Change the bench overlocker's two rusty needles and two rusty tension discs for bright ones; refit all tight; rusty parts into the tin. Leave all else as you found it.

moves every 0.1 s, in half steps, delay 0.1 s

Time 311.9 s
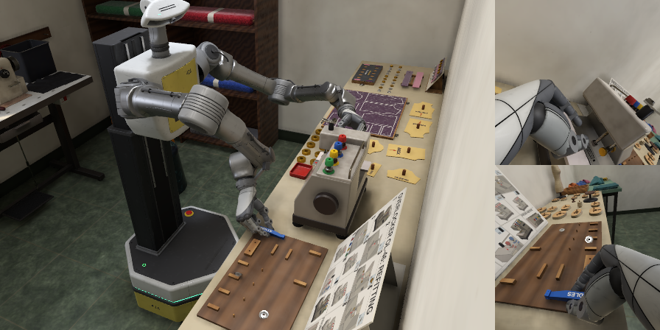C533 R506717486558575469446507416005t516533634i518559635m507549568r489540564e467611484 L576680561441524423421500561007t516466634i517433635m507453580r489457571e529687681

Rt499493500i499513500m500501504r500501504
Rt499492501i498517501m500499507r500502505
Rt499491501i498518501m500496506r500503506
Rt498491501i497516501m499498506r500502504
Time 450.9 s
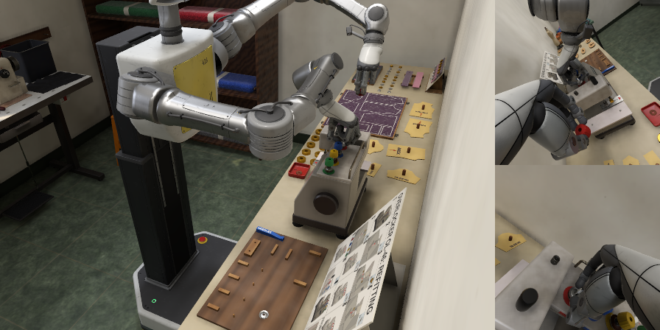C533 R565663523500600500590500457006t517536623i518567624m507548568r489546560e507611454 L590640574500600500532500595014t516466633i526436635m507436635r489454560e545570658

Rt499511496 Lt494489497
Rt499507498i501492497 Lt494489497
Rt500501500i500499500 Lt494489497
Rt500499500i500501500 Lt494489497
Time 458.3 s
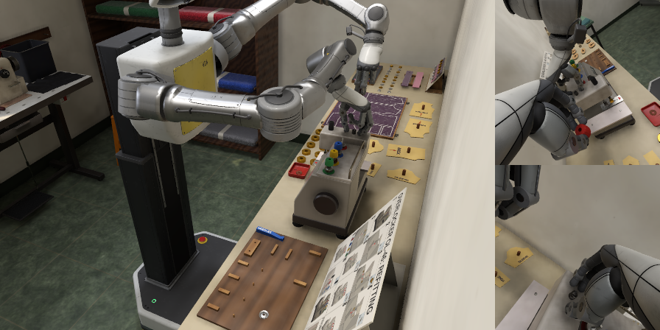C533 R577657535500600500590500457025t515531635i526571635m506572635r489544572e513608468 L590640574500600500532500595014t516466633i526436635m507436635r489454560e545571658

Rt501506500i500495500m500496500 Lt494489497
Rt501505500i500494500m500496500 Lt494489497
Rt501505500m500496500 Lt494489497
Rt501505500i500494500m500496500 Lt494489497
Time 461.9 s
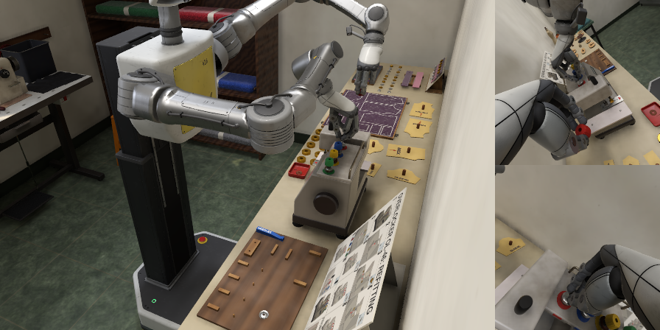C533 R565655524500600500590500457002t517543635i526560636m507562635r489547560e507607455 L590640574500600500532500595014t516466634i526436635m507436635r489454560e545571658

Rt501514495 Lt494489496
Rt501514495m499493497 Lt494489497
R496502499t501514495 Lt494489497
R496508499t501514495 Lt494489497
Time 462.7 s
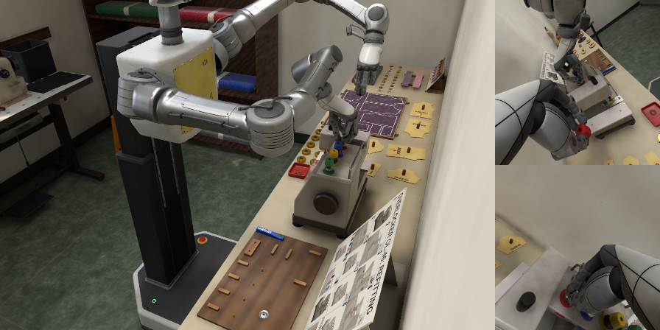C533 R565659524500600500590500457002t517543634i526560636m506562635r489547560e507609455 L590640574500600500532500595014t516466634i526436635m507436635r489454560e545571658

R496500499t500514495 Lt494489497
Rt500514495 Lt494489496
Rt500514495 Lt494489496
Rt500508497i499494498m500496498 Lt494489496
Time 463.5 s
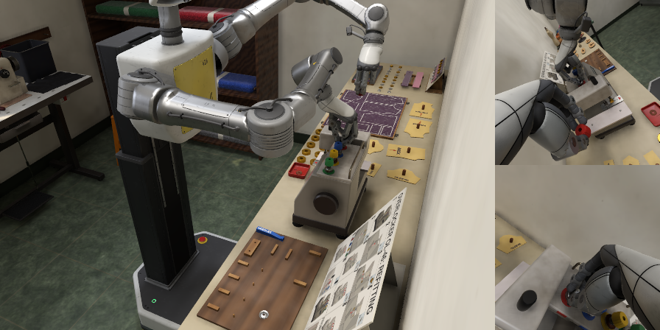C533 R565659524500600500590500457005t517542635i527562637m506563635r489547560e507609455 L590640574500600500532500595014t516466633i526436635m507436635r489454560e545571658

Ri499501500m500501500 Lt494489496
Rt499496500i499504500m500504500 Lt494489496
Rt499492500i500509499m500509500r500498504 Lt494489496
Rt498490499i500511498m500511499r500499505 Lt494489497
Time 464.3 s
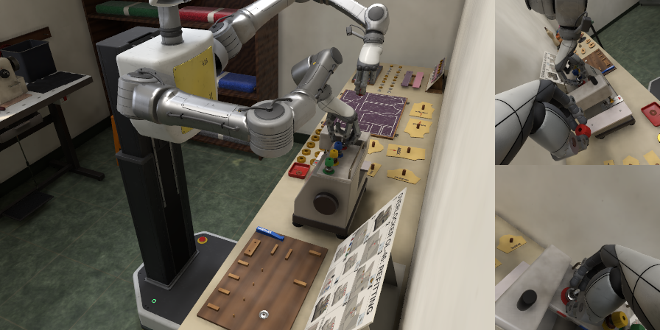C533 R565659524500600500590500457026t515531634i526572635m506574636r489545568e507609455 L590640574500600500532500595014t516466633i526436635m507436635r489454560e545571658

Lt494489497
Lt494489497
Rr500500501 Lt494489497
Lt494489496
R498490499 Lt494489496
R498472499 Lt494489496
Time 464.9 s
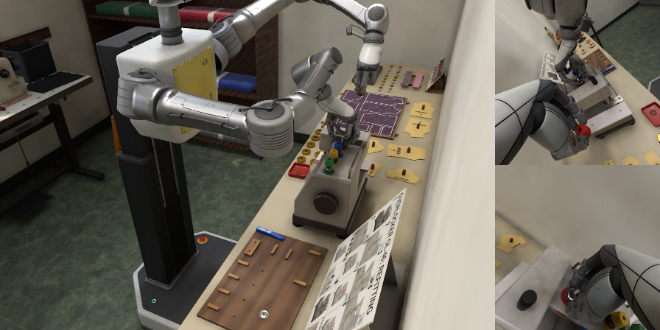C533 R565659524500600500590500457024t515531634i526571636m506571635r489543571e507609455 L590640574500600500532500595014t516466633i526436635m507436635r489454560e545571658

R498458499 Lt494489497
R496454499 Lt494489497
R496460499 Lt494489497
R498478499 Lt494489497
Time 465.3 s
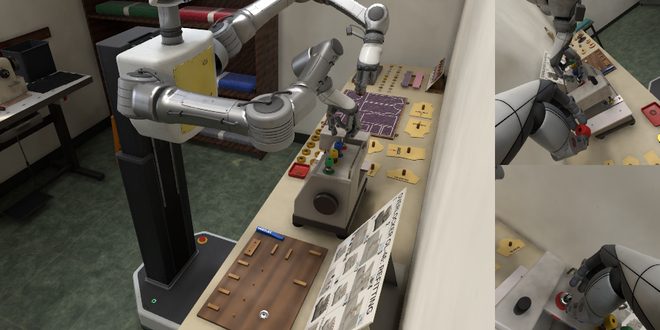C533 R565651524500600500590500457024t515531634i526571636m506571635r489543571e507604455 L590640574500600500532500595014t516466633i526436635m507436635r489454560e545571658

Lt494489497
R498498499 Lt494489497
Lt494489497
R489498491 Lt494489497
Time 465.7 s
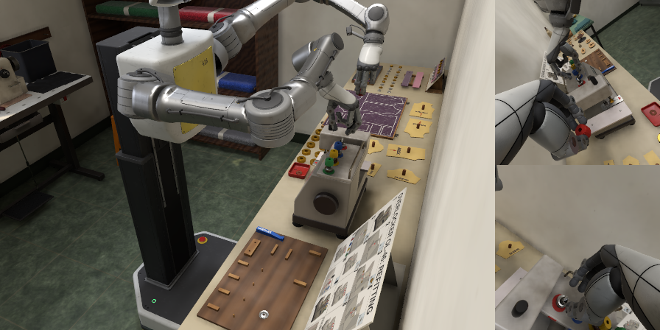C533 R565649524500600500590500457024t515531634i526571636m506571635r489543571e507603455 L590640574500600500532500595014t516466633i526436635m507436635r489454560e545571658

R473498470 Lt494489497
R455498448e466512445 Lt494489496
R441500429 Lt494489496
R433500421 L491498488t494489496
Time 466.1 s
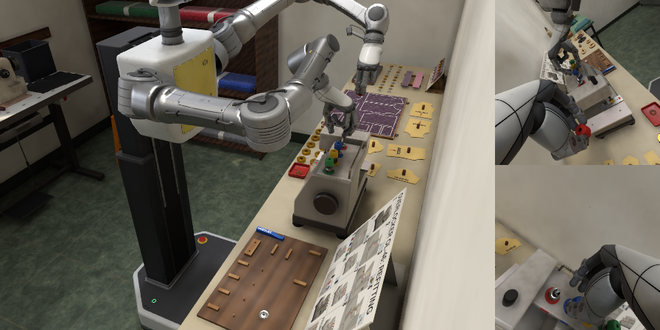C533 R558649516500600500590500457024t515531634i526571636m506571635r489543571e500604444 L590641574500600500532500595014t516466633i526436635m507436635r489454560e545572658

R432498417 L479498462500498500500t494489497
R430500418 L466500435500496500500t494489497
R430500418 L458498414t495489497
R429500416e415504430 L453500405500496500500t494487496i499506498m499507497
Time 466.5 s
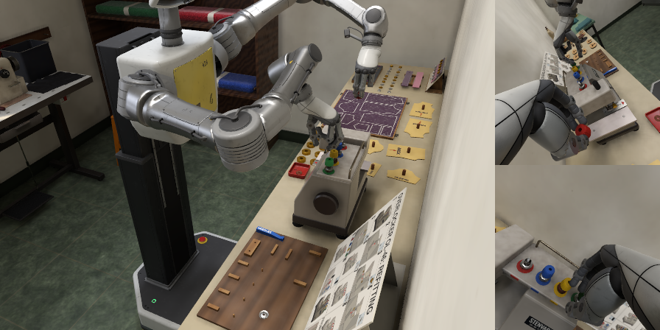C533 R544650499501600500590499457024t515531634i526571636m506571635r489543571e484604427 L585641564500600500530500595014t516466633i526436635m507436635r489454560e548570653

R431498415e404504431 L453500403500494500500t494488497i499505498
R432498417 L453500405499494498500t494486496i498506498e524478435
R430498418 L451500405498496499500t495484495m500508496e524478429
R433500423 L451500405498496501500t495483495i498507498m500509496
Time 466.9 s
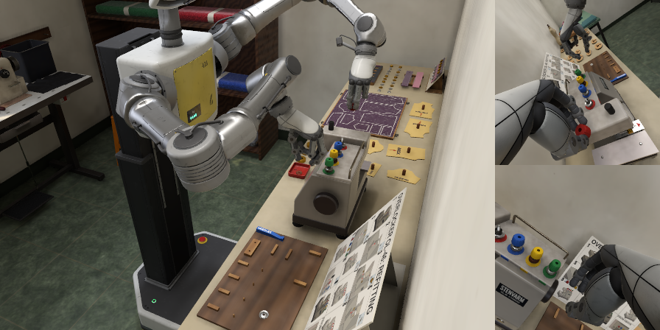C533 R529649480501600500590500457024t515531634i526571636m506571635r489543571e461603413 L575641543500600500527500596014t516466634i526436635m507437635r489454560e553565639

R445500436 L455502411500494500500t495483494
R460500453 L462508423t495483495
R480500479 L474522451498498499500t495484495
R495498497 L488534478t495484495i498508497
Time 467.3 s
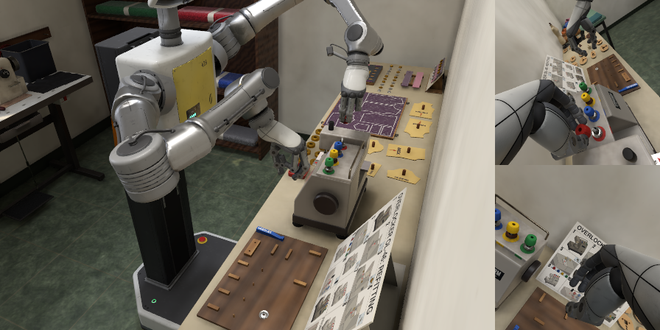C533 R519650468500600500590500457024t515531634i526571636m506571635r489543571e445601408 L567643525500600501524499597013t516466634i526436635m507436635r489454560e556562626

L497542497t494485495i498507497m499508496
L499536502t494489497i499505498m499506497
L499518502t494489496
Lt494489496
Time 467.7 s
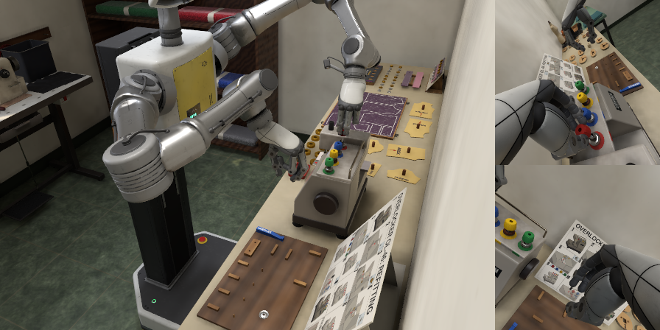C533 R519650468500600500590500457024t515531634i526571636m506571635r489543571e445601408 L566651523500600500524500597014t516466634i526436635m507437635r489454560e558566624

Lt494489497i499504499
Lt494489497
L499498502t494489497
Lt494488496
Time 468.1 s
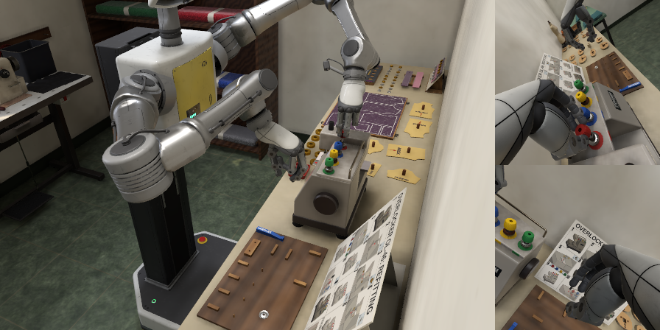C533 R519650468500600500590500457024t515531634i526571636m506571635r489543571e445601408 L566651523500600500524500597014t516466634i526436635m507437635r489454560e558566624

R501500502 L499498504t494488496
L499498504t494489496
R499498504 Lt494489496
Lt494489497
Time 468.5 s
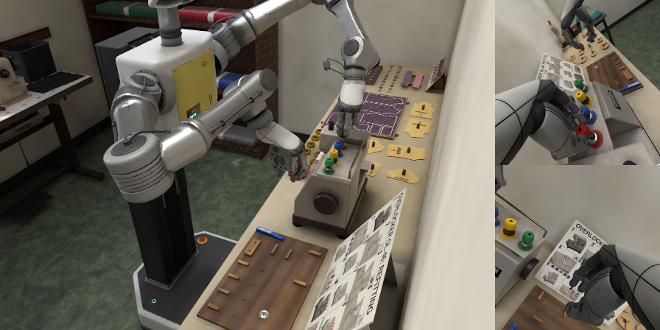C533 R519650468500600500590500457024t515531634i526571636m506571635r489543571e446601408 L566651523500600500524500597014t516466633i526436635m507437635r489454560e558566624

Lt494489497
Lt494489497
L498502501t494489497
L498506501t494489497
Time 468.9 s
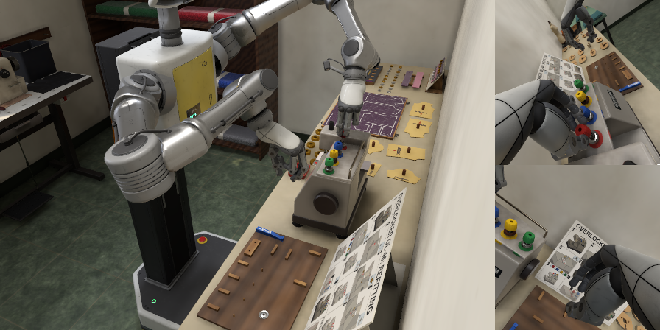C533 R519650468500600500590500457024t515531634i526571636m506571635r489543571e446601408 L566651523500600500524500597014t516466633i526436635m507437635r489454560e558566624

L498508501t494489497
L499508502t494489496
L499508502t494489496
L499510502t494489496
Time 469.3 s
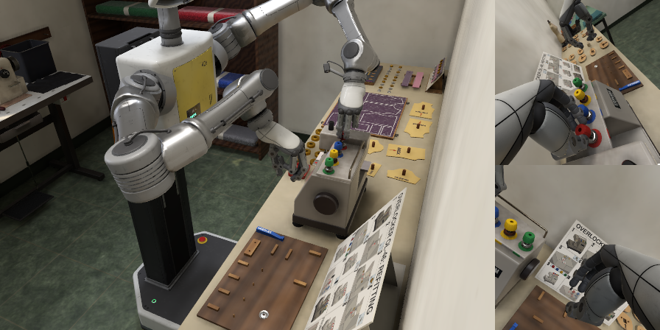C533 R519650468500600500590500457024t515531634i526571636m506571635r489543571e446601408 L566653523500600500524500597014t516466633i526436635m507436635r489454560e559567624

Lt494489497i499505498
L498502501t494489497
Lt494487497i498506498m500506498
Lt494487496i498505498
L499498502500502500500t494487496
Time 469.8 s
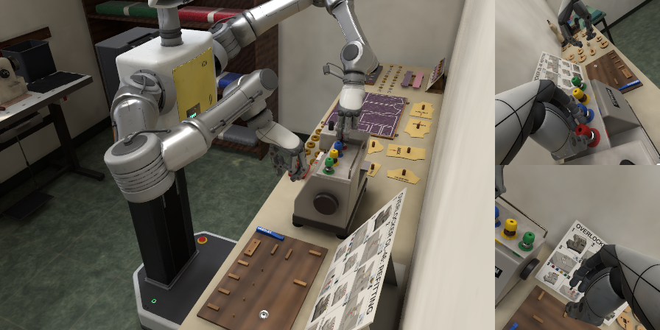C533 R519650468500600500590500457024t515531634i526571636m506571635r489543571e446601408 L566654523500600500524500597014t516466634i526436635m507437635r489454560e559567624

L499500502500536500500t494486495i499506498m500506497
L497500503502578499500t494489497i499505499m500505498
L499500502500602500500t494488496i499506498m500506497
L499500502501608502500t494487496i498507498m500508497
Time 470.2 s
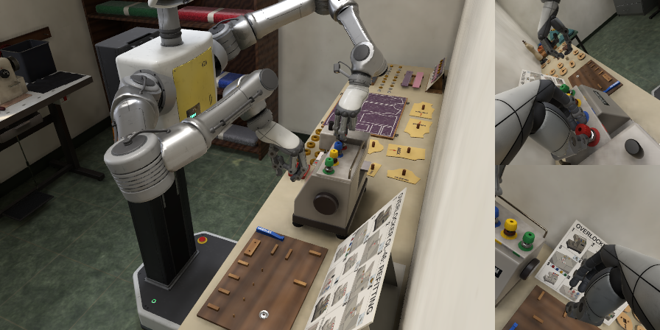C533 R519650468500600500590500457024t515531634i526571636m506571635r489543571e446601408 L566654523500600500566500575014t516466633i526435635m507436635r489454560e563577618

L497500503500608500500t494485495i498508497m500509496e519534402
L497500503502610499500t494484495i498509497
L497500503502610499500t494484495
L499500502502608499500t494484495
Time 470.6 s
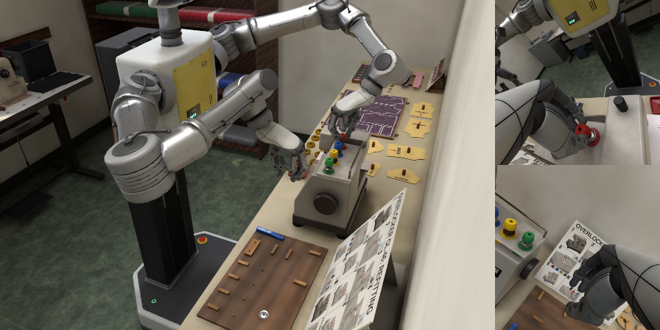C533 R519650468500600500590500457024t515531634i526571636m506571635r489543571e446601408 L566654523499600499600501503013t516466633i526436635m507436635r489454560e566582598

L499500504501608498500t494484494i498507497
L499500504501608498500t494484495m499509496e482494410
R499498502 L499500504501608498500t494484495
L501498504501606498500t494484495
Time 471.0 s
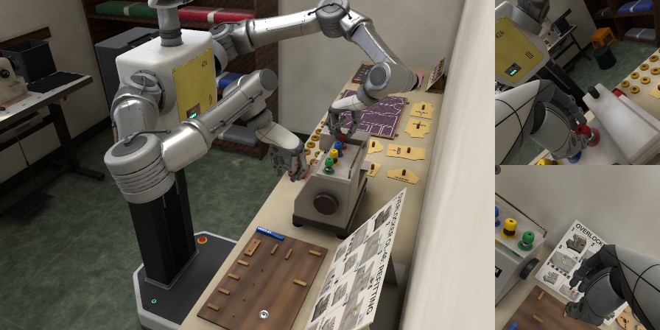C533 R519650468500600500590500457024t515531634i526571636m506571635r489543571e446601408 L565654523500600499571500429013t516466633i526436635m507436635r489454560e563581581

L501498502501606498500t494484494e471460446
L501498502501608498500t494484494e466442458
L501498502500608500500t494484495
L501498502500608500500t494484495
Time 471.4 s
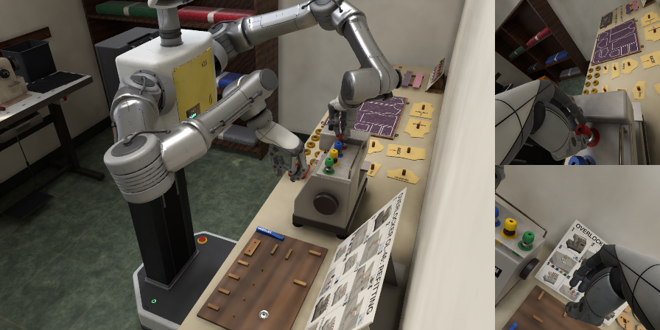C533 R519650468500600500590500457024t515531634i526571636m506571635r489543571e446601408 L565654523500600500498500400013t516465633i526436635m506436635r489454560e557571574

L501498504500608500500t494484495e485458512
L501498502499608498500t493484495
L501498502499608498500t493483494i499507498
L501498502498608501500t493483494e509480562
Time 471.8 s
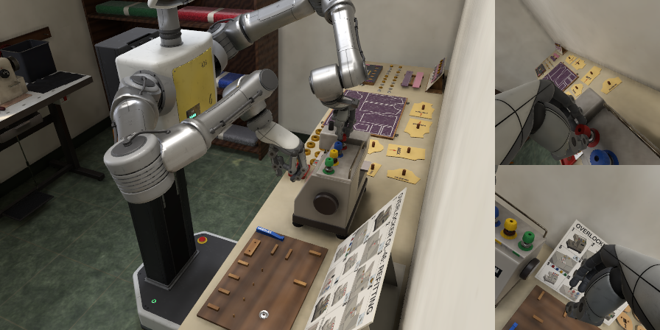C533 R519650468500600500590500457024t515531634i526571636m506571635r489543571e446601408 L566655524500600501426501433013t516466634i526437634m506437635r489454560e555562580

L501498502498606501500t493483494
L501500502498606501500t493483494
L498500501500608500500t493483494i498506498
L498498501500608500500t493482494
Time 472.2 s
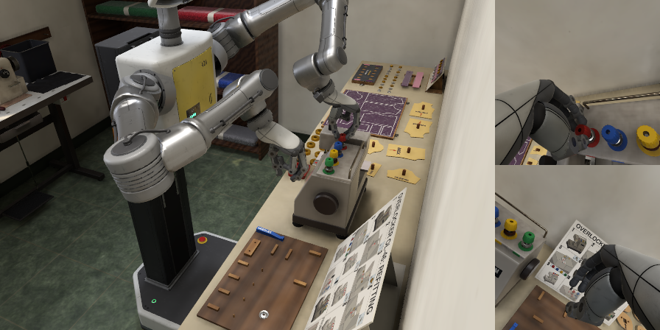C533 R519650468500600500590500457024t515531634i526571636m506571635r489543571e446601408 L566655524500600501400500508013t516466633i526437635m507437635r489454560e557560599

L498500501498608501500t493483494e507514608
L499500502499606502500t493483494
L497500503501596502500t493483494
L497500503498582501500t493483494
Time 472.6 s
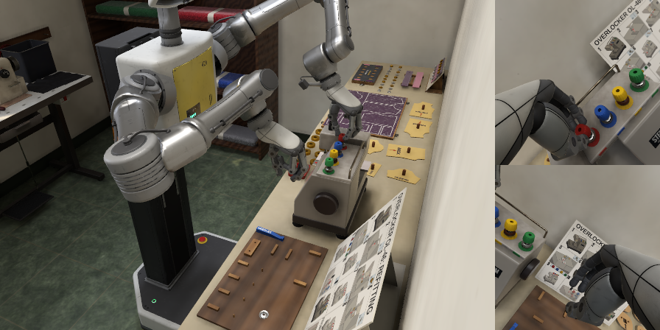C533 R519650468500600500590500457024t515531634i526571636m506571635r489543571e446601408 L566655523500600501435499576013t516466633i526436635m507437635r489454560e558564620

L497500503499572502500t493484494
L499500502499546502500t492484494
Lt492484495
Lt493484495
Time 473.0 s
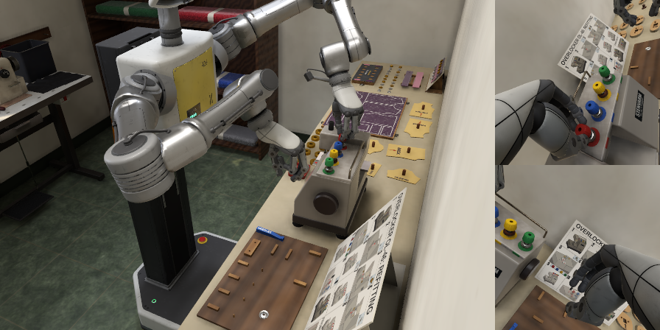C533 R519650468500600500590500457024t515531634i526571636m506571635r489543571e446601408 L566655524501600500466500594013t516466633i526436635m507437635r489454560e559570627

Lt492484495
Lt494489497i499505499m500506498
Lt494489497
L496500501t494489497
Lt494487496i499506498m500507497
Lt494485495i498507497m500508496
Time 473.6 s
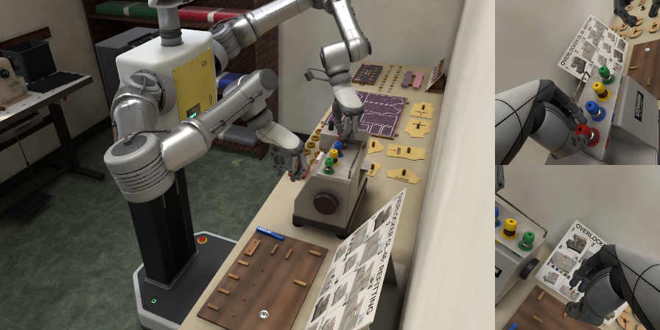C533 R519650468500600500590500457024t515531634i526571636m506571635r489543571e446601408 L566654523500600500465500594014t516466634i526436635m507437635r489454560e559570627

Lt495483494m500509496
Lt494483494
Lt494483494
Lt497491497i499504499m500505498
Lt500499500i500501500m500501500
Lt500501500i500499500m500499500
Lt500501500
Lt500501500i500499500m500499500
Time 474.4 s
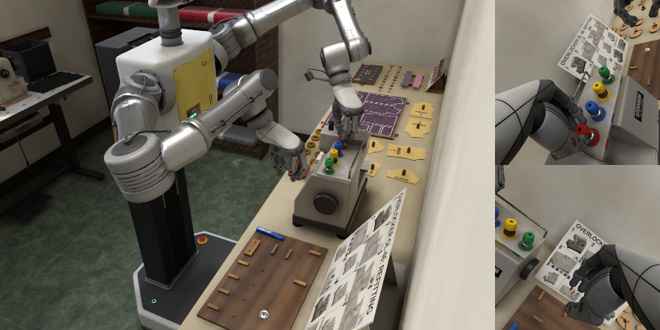C533 R519650468500600500590500457024t515531634i526571636m506571635r489543571e446601408 L566655523500600500465500594017t516468634i526434635m507435635r489454560e559570627

Lt500501500i500499500m500499500
Lt499503500i500496500m500496500
Lm500496500
Lt500502500m500496500
Lt500499500r500501501
L498498501500486500500t500499500i500498500m500497500r500502505
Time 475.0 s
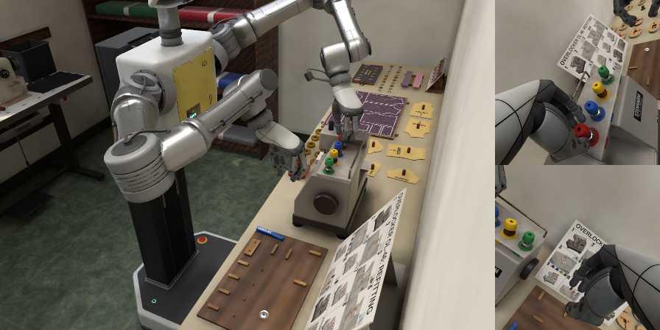C533 R519650468500600500590500457024t515531634i526571636m506571635r489543571e446601408 L565655523500600500465500594023t515470634i526431635m507431635r489454560e559570627

L497496503500458500500r500501506
L497492503500434500500t500501500i499498500r501501506
L498488499499418498500r501501506
L499486498501404498500r501501505
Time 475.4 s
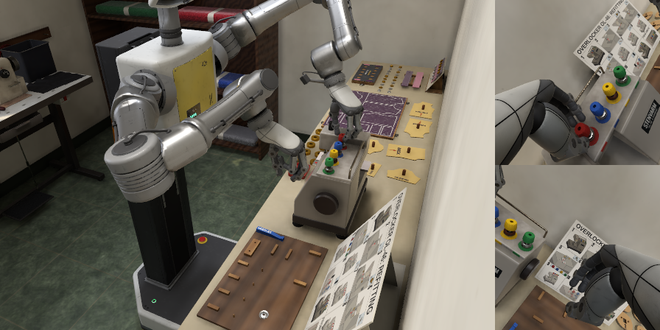C533 R519650468500600500590500457024t515531634i526571636m506571635r489543571e446601408 L565654524499600500429499570025t515470634i526429635m507428635r489456567e557563619

L499488498501394498500r500501504
L500494500501390498500
L498496501503390497500
L498498501504392499500e491502391
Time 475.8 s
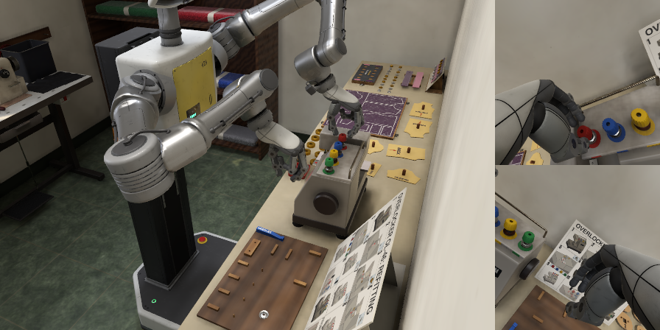C533 R519650468500600500590500457024t515531634i526571636m506571635r489543571e446601408 L566653523499600499400499497026t515470634i525428635m507428635r489457571e557559597

L499498502502392499500
L497498503502390499500
L497500503502390499500
L499500502502392499500
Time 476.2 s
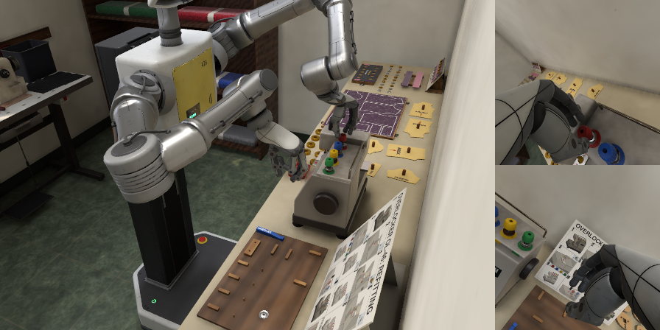C533 R519650468500600500590500457024t515531634i526571636m506571635r489543571e446601408 L565652523500600499434499425026t515470634i525428635m507428635r489457571e556564581

L499500502502392501500e505542457
L499500502501392502500
L499498502500392500500e520556490
L499498504500392500500
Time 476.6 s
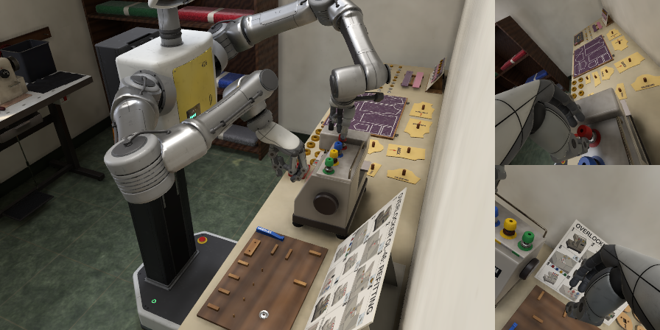C533 R519650468500600500590500457024t515531634i526571636m506571635r489543571e446601408 L565652523500600500508500400026t515470634i525428635m507428635r489457571e558573575

L500500506500392500500
L499500504498394501500
L499500504498392501500e521528546
L499500504498392501500
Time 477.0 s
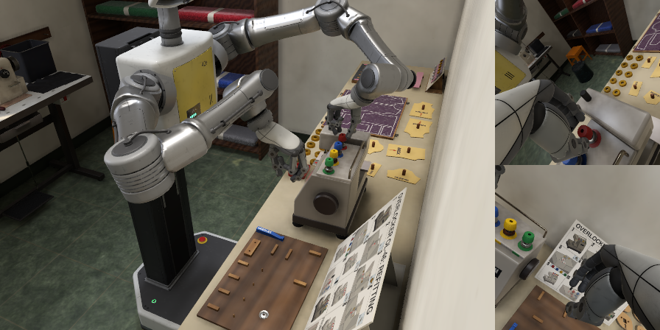C533 R519650468500600500590500457024t515531634i526571636m506571635r489543571e446601408 L565653523501600501578500438026t515470634i525428635m507428635r489457571e563580582

L499498504498392501500
L499498502496392501500
L499498504496390501500e509496595
L499498504496390501500
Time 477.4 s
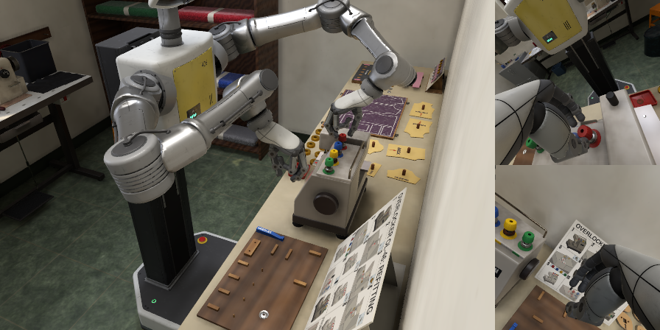C533 R519650468500600500590500457024t515531634i526571636m506571635r489543571e446601408 L566653523501600501599499514026t515470634i525428635m507428635r489457571e565581600

L499500502496392501500
L497506503496392499500
L499506502498392499500
L499506502498392499500e472448557
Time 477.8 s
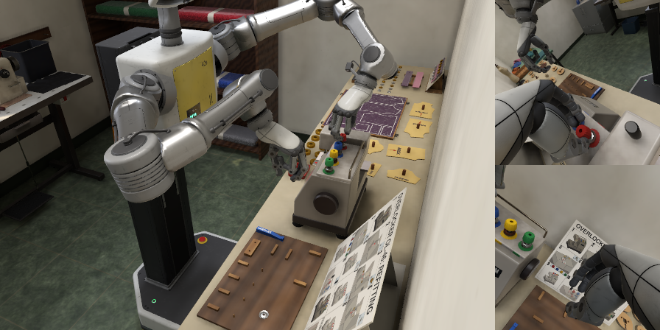C533 R519650468500600500590500457024t515531634i526571636m506571635r489543571e446601408 L566654523500600502558499581026t515470634i525428635m507428635r489457571e563575619

L497504503496416499500
L496500501496458499500
hold
hold
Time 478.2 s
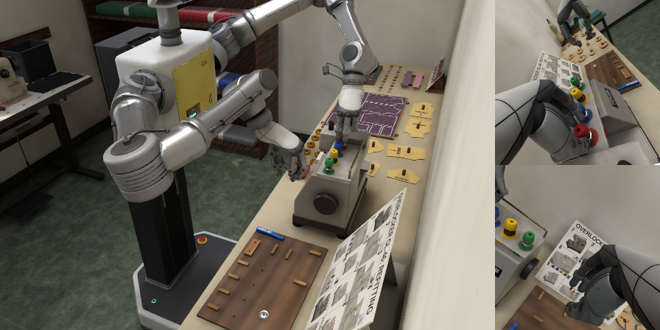C533 R519650468500600500590500457024t515531634i526571636m506571635r489543571e446601408 L565655523499600500523500597026t515470634i525428635m507428635r489457571e559568624

hold
hold
L497496503
hold
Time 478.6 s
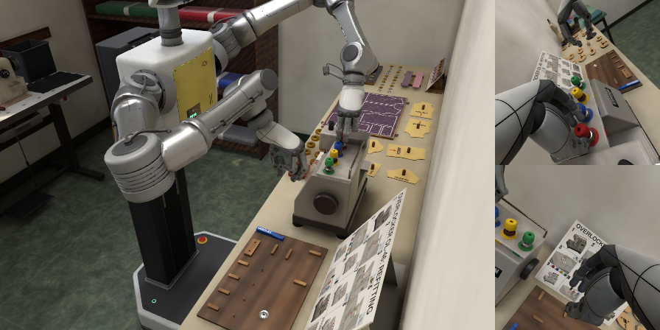C533 R519650468500600500590500457024t515531634i526571636m506571635r489543571e446601408 L565655524500600500523500597026t515470634i525428635m507428635r489457571e559568624

L498496501
hold
hold
hold
Lt500498500i500502500m500503500
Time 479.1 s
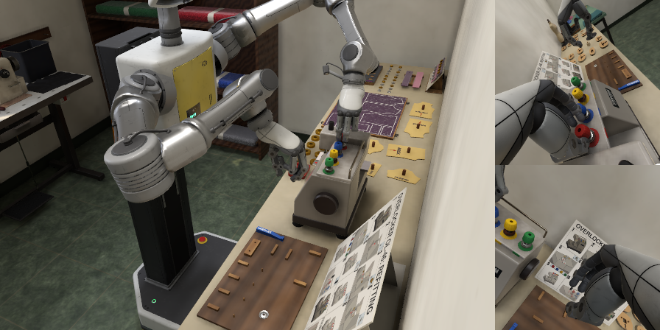C533 R519650468500600500590500457024t515531634i526571636m506571635r489543571e446601408 L565654523500600500523500597026t515470634i525428635m507428635r489457571e559568624

Lt500497500i500504500m500504500
hold
Lt500497500i500504500m500504500
Li500504500m500504500
Lt500500501i500504500m500504500
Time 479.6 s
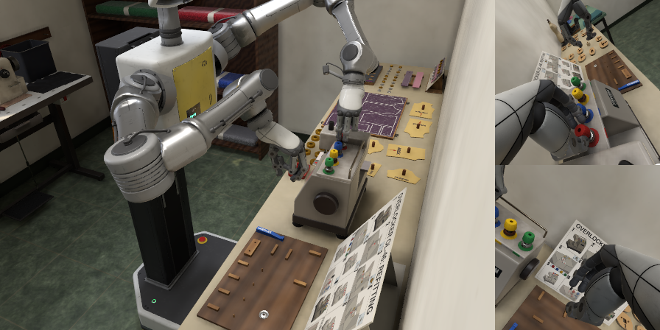C533 R519650468500600500590500457024t515531634i526571636m506571635r489543571e446601408 L565654523500600500523500597018t516468634i525433635m507433635r489457571e559568624

Lt500502500i500504500m500504500
Lt500494499i500502499m500502499r500500499
Lt501486496i499505498m500505497r500500497
Lt502480494i498508497m499508496
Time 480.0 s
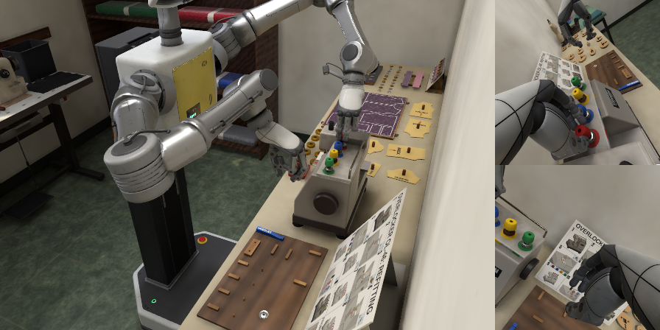C533 R519650468500600500590500457024t515531634i526571636m506571635r489543571e446601408 L565654523500600500523500597015t516467634i526435635m507435635r489457570e559568624

Lt501482494r500500497
Lt501482494i498509497m499509496r500500497
L498498501500524500500t501483495r500500497
L498498501500568500500t501483495r500500497
